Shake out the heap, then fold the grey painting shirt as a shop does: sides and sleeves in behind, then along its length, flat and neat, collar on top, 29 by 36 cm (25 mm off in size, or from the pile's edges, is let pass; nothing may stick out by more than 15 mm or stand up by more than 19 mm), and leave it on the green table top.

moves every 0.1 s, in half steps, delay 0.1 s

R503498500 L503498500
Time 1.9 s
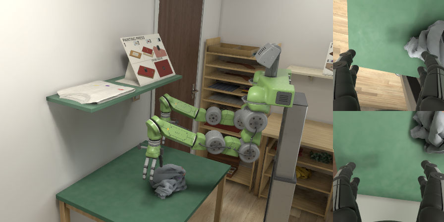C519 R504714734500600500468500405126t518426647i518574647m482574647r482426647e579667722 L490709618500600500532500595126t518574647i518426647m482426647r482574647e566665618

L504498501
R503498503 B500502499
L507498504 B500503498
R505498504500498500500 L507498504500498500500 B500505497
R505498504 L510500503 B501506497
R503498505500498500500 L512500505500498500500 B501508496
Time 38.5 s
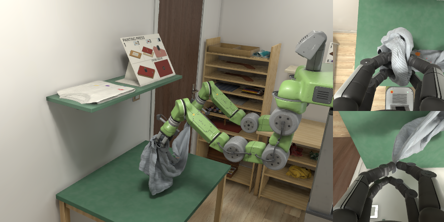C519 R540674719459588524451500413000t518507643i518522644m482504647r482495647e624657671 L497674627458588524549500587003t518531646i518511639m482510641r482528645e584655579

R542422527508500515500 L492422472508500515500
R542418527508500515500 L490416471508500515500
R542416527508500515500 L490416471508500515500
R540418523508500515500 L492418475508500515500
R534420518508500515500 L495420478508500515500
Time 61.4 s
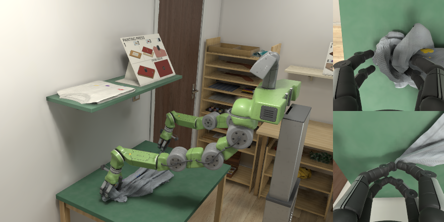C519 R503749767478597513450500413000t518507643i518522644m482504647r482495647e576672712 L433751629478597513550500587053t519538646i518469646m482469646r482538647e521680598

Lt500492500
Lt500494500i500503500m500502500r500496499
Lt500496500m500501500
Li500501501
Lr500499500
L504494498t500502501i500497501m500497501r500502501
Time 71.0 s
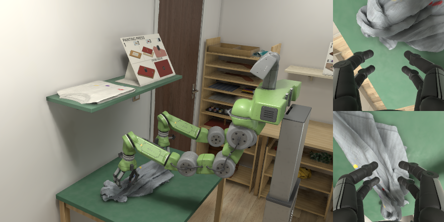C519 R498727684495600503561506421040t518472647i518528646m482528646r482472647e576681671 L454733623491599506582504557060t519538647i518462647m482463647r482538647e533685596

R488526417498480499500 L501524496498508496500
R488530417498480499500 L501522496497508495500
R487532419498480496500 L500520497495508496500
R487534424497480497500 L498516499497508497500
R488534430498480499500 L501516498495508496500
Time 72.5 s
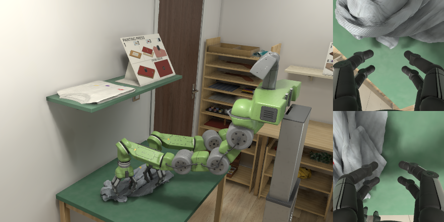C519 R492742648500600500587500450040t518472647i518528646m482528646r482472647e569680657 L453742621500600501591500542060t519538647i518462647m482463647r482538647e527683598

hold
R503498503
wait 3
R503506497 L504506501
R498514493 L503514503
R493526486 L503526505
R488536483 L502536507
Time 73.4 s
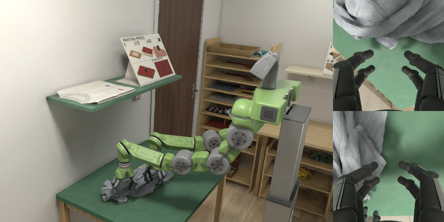C519 R491744647500600500586500450040t518472647i518528646m482528646r482472647e569680656 L453744621500600501591500542060t519538647i518462647m482463647r482538647e527684598

R488542483 L505542507
R488542483 L505542507
R492538485 L505538507
R496532489 L503532505
R501524496 L503526503
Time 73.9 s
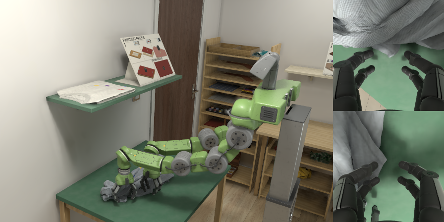C519 R487756642500600500587500450040t518472647i518528646m482528646r482472647e562676653 L453756623500600500591500542060t519538647i518462647m482463647r482538647e527686599

R504518501 L503520500
R504514501 L503512500
R504510501 L504506501
L504504501
R508506499498498499500t500497501 L503502500
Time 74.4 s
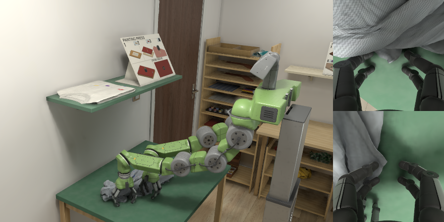C519 R487759642499600501586501450038t519474646i518528646m482528646r482472647e560673653 L453760623500600500591500542060t519538647i518462647m482462647r482538647e526687599

hold
hold
R509504502t499497501
Rt499500501i500498500m500498500r500503500 Lt500497500i500503500m500503500r500497500
Rt499503501i500496500m500495500r500505500 Lt500495500i500505500m500505500r500495500
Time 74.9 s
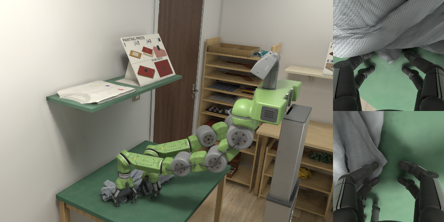C519 R487759642499600501587501450038t519474646i518528646m482527646r482472647e560673653 L453760623500600500591500542060t519538647i518462647m482462647r482538647e526687599

Rt500503501i500496500r500505500 Lt500495500i500505500
Rt500504500i500496500m500495500r500505500 Lt500495500i500505500m500505500r500495500
Rt500505500i500496500m500495500r500505500 Lt500495500i500505500m500505500r500495500
Ri500496500r500505500 Lt500495500i500505500m500505500r500495500
Rt500504500i500496500m500495500r500505500 Lt500494500i500505500m500505500r500495500
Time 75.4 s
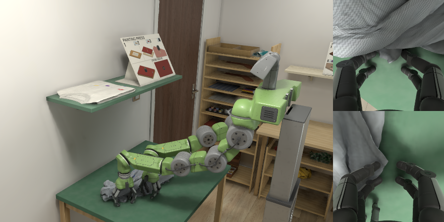C519 R486759642499600501587501450028t518479646i518522646m482521646r482480647e560673653 L453760623500600500591500542045t519530647i518469647m482465647r482535647e526687599

Rt500504500i500496500m500495500r500505500 Lt500494500i500505500m500505500r500495500
Rt500504500i500496500r500505500 Lt500494500i500505500m500505500r500495500
Rt500504500i500496500m500495500r500505500 Lt500494500i500505500m500505500r500495500
Rt500504500i500496500m500495500r500505500 Lt500494500i500505500m500506500r500495500
R510504501t500504500i500496500m500495500r500505500 Lt500494500i500505500r500495500
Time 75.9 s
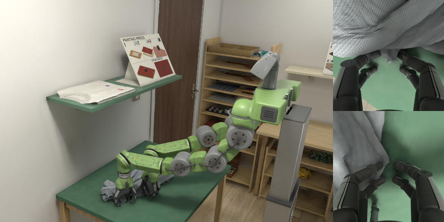C519 R487759642499600500587501451017t518483646i518517646m482514646r482487647e560673653 L453760623500600500591500542029t519521647i518476647m482469647r482532647e526687599

Rt500504500i500496500m500495500r500505500 Lt500494500i500505500m500506500r500495500
Rt500499500i500496500m500495500r500505500 Lt500494500i500505500m500506500r500494500
Ri500496500m500495500r500505500 Lt500494500i500505500
Ri500496500m500495500r500506500 Lt500494500i500505500m500507500r500494500
Ri500496500m500495500r500506500 Lt500494500i500506500r500494500
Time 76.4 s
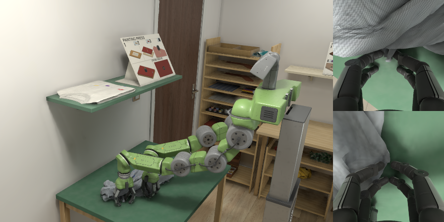C519 R487760642500600500587500451010t518485646i518511646m482508647r482493647e560673653 L453760623499600500591500542012t519511647i518483647m482471647r482525647e526687599

Rt500498501i500495500m500494499r500507499 Lt500494500i500506500m500507499r500494500
Ri500495500m500493499r500506499 Lt500494500i500506500m500508499r500494500
Ri500495500 Lt500494499i500507499r500494500
Ri500495500 Lt500493499i500508499m500506500r500494500
Ri500495500 Lm500505500r500494500
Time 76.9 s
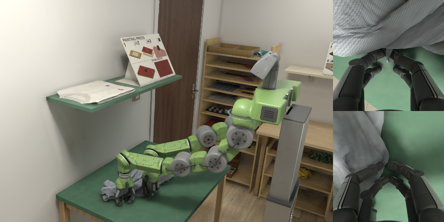C519 R487759642499600500587500450005t518484646i518504647m482506649r482494649e560673653 L453760623499600500591500542003t518505648i518487648m482479647r482516647e526687599

Rt500512495i500485491m500479488r500522488 Lt500497499i500504499m500505500r500494500
Rt500524489i500471479m500463475r500537475 Lm500506500r500494500
Rt500530483i500465469m500454462r500547461 Lm500506500r500494500
Ri500466471 Lm500506499r500494499
Lm500506499r500494499
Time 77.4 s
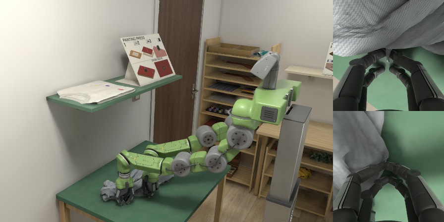C519 R486760642499600500587500450000t518489645i518498644m482504647r482495648e560673653 L453760623499600501591500543003t518505648i518487648m482487647r482508647e526687599

Lm500505500r500494500
Lm500504500
Lm500505500r500496500
Lm500507499
hold
Lm500508499
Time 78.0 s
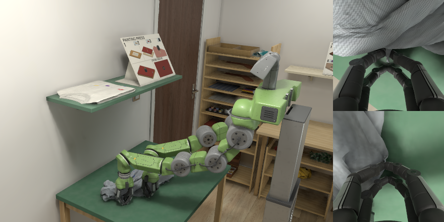C519 R487760642499600500587500450000t518489645i518498644m482504647r482495648e560673653 L453759623500600500591500542003t518505648i518487648m482492648r482504648e526687599

Lt500496498i500505498m500507498r500496498
Lt500484492i500522490m500521489r500479489
Lt500473484i500537478m500535476r500464475
Lt500466476i500546466m500544464r500455462
hold
Lm500543466r500456463
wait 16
R512496505 L505498497
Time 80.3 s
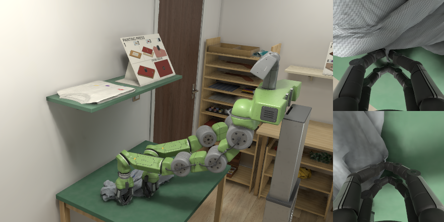C519 R487760642499600500587500450000t518489645i518498644m482504647r482495648e560673653 L453760623500600501591500543001t519504647i518487647m482494647r482503647e526687599

R515486507 L508490494
R517470511 L509478489
R520456514 L509464486
R524448518 L513460482
R523446519 L511458481
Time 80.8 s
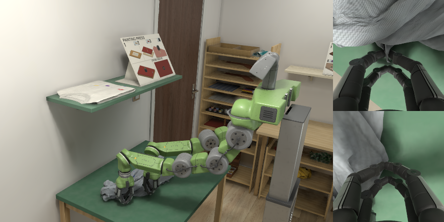C519 R489755644500600500587500450000t518489645i518498644m482504647r482495648e565679655 L454756621500600501591500542001t519504648i518487647m482494647r482503647e528688598

R522448518 L510462482
R518454515m500459465r500543464 L509464486
R514464512 L507474488
R508476509t500524485i500469475m500462469r500540468 L506482492
R506488505t500518490i500477483m500470478r500532477 L504490495
